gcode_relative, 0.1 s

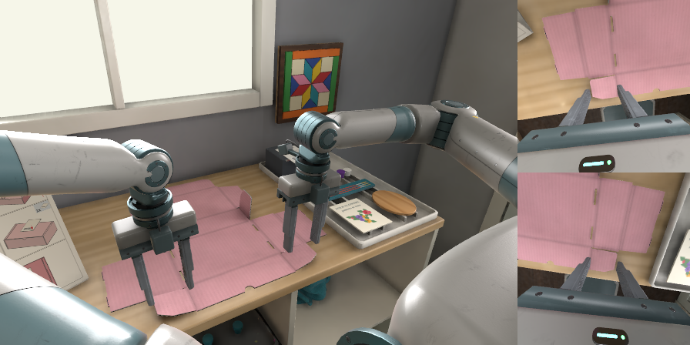R 505 -87 45, 0 5 -100, 0 -100 -5, 63. L 504 215 45, 0 -5 -100, 1 -100 5, 64. Base. Camera 13 301 534, 78 -43 -46, -48 -88 1

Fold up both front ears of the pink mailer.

T1 G91 G1 X0.5 Y0.1 Z-6.0
T2 G91 G1 X0.0 Y-0.5 Z-6.1
